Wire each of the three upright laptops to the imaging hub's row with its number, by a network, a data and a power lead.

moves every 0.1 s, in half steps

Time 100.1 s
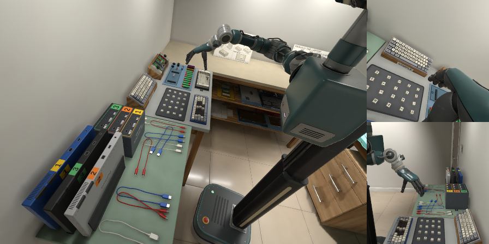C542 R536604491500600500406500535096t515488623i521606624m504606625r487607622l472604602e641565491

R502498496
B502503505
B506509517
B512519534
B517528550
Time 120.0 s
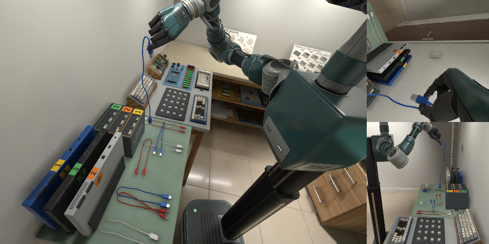C542 R481551388428569514482500402003t517534624i516559625m507545563r490543556l478542551e556566455

R438580481502500520500t501513496i502487496e509552493
R446586480504500520500t501515495i502485495e514554495
R454588480504500520500t502516495i503483494e518554495
R464590479504498520500t501518494i503482493e521556492
R476590480504496520500e530554494
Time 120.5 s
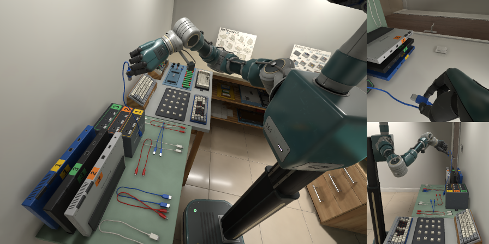C542 R466573383418555515482500402003t517535624i516559626m507545562r490543556l478542551e558580452

R486586481503494518500e534552493
R494578480501494518500t501512496i502487496e534546493
R503572482501496516500t500507498i501492498e533542491
R509566481503496514500e534536493
R513554483503494512500e532528495
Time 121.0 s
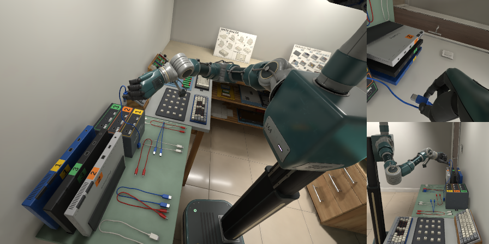C542 R464593379410542513486500401003t517534624i515560626m507545562r490543556l478542551e567592450

R513544485501494510500e528522498
R513534487501496508500e524516498
R509522491
R507512493500498502500
hold
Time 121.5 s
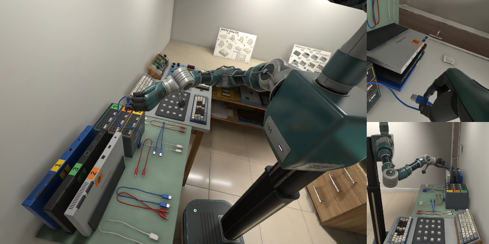C542 R466601377408537510489500401003t517534624i515560626m507545562r490543556l478542551e572597449

hold
hold
R496514498
R492532499
R486546499
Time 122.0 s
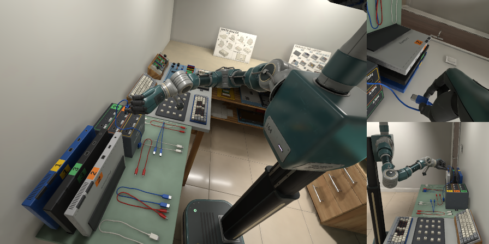C542 R464606377407537509490500401003t517534624i515560626m507545562r490543556l478542551e572598448

R482550499
R486550501
R494544498
R500526498
R502510498
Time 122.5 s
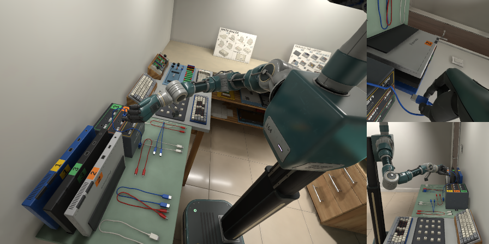C542 R461616377407537509490500401003t517534624i515560626m507545562r490543556l478542551e572602446

hold
hold
hold
hold
R502516500501496490500
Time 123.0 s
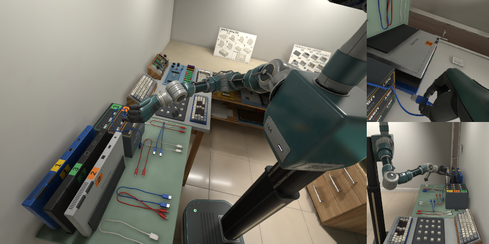C542 R461617377408537509490500400003t517534624i515560626m507545562r490543556l478542551e572602446

R502534502502492480500
R500540506504492476500
R500536504504492478500i502490497
R502530500503494484500
R504524498
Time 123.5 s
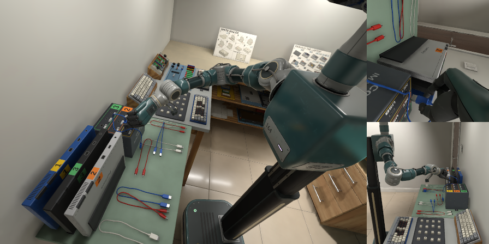C542 R461627378415553505497504400003t517534624i516560626m507545562r490543556l478542551e566593449

R504518498500498498500i501491497
R504514498
hold
hold
hold
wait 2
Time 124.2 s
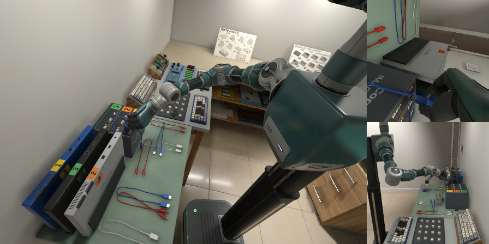C542 R461629378415553504497504400003t517534624i516559626m507545562r490543556l478542551e566594449

R504498496
hold
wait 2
R502502494500506500500
R501502492500512500500
R504504494500510500500
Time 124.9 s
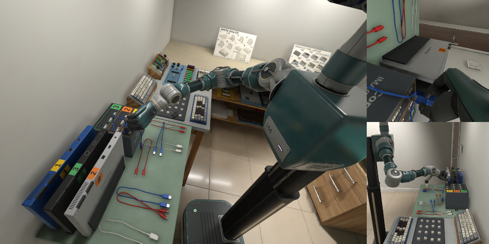C542 R461630377416553508492503400003t517534624i516559626m507545562r490543556l478542551e567597447

R502504498
R502506500
R502506498
R502506498
R502506498
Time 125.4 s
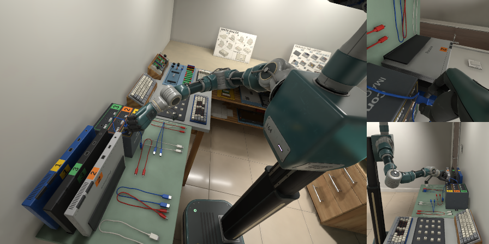C542 R461631378416553509491503400003t516534624i516559626m507545562r490543556l478542551e567599447

hold
Rt501509498i502490497
Rt501511497i502488496
R502502498t501513496i502486495
R502502498500500498500t502514495i503484494
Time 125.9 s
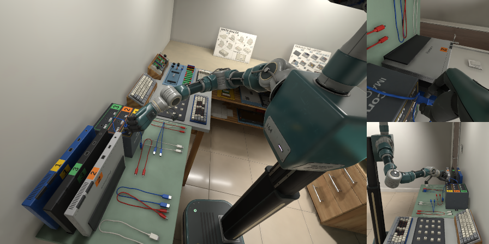C542 R461632378416553509492503400003t515535624i516559626m507545562r490543556l478542551e567599446

R500500498497500486500
R498500500496502474500i502485494
R498498500495502468500t502513496i501486495
R498498500493502466500
R498498500493500466500t503512497i502487496
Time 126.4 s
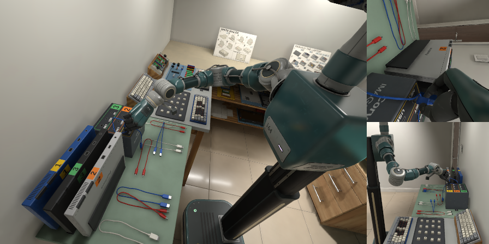C542 R461631378430572507491500400003t515535624i516559626m507545562r490543556l478542551e561595447

R498500500493500466500t503511497
R498500500493500466500i502487496
R500498500493502468500
R500498498496502480500t501511496i502488496
R502500498499500492500
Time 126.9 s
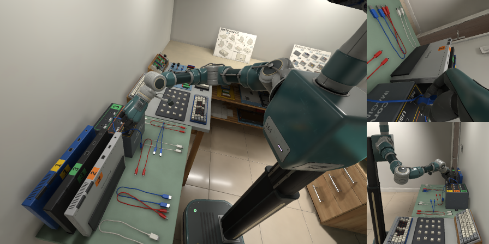C542 R461632378449586503490497401003t517534624i516559626m507545562r490543556l478542551e554594444

R502500498t501510497i502489496
Rt501511497i502488496
hold
Ri502489496
hold
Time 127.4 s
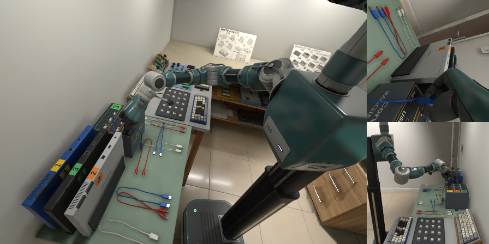C542 R461632378449586503490497401003t517534624i516559625m507545562r490543556l478542551e554594444

hold
R506504498496504500500t502515495i502486495m500500501
R506508498494508500500t503525490i504476490r500500501
R506512500496512500500t504532485i506469484
R502516500498510500500
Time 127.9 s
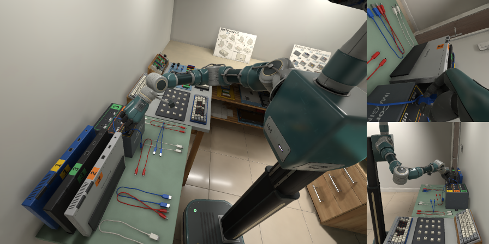C542 R461633378449586503484494401002t516536624i516559625m507545563r490543557l478542551e555594444

R498520502494506500500i506468483r500501499
R496520506492502501500
R499520508488498501500t506530486m500500499
R501522508488496501500
R502522504496502500500
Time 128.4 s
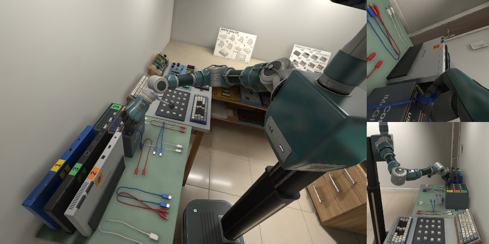C542 R461634379447585495485485402001t515537623i516560625m507545563r490543556l478542551e558595445

R504522500508510497500
R502522496514514495500
R500520494513512493500
R496520498506502496500t505530486i507467483
R496518504496492500500
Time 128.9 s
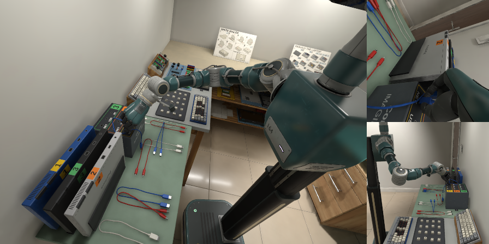C542 R461635378449586503478491403001t513537623i516560625m507545562r490543556l478542551e557595444

R500508504496488500500
R500502502502490500500
R500500500504494498500
hold
hold
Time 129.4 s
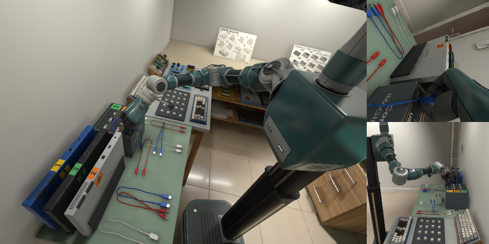C542 R461635378449586500484491402001t514537623i516560626m507545562r490543556l478542551e557595445

R502498498
R504496496t504522491i505475489m500500502r500499502l500499501
R508486495t502506498i502491497m500499506r500499503l501498505
R516476497t501494501i500503500m500497508r500498508
R524458498t501493501i500505500m499499508r500498507l500499506
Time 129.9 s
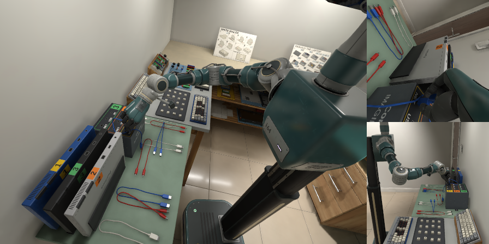C542 R463632378449586500484491402004t515533624i516561626m507543569r490541562l479540556e557594445

R534452499500498502500t500493501i499505500
R543468505492492505500t500496500i499503500m500501503l500499502
R547494510487486507500t500499500m500500502r500500502l501500501
R550528518485480513500i500499500
R550558520488476519500l500500501
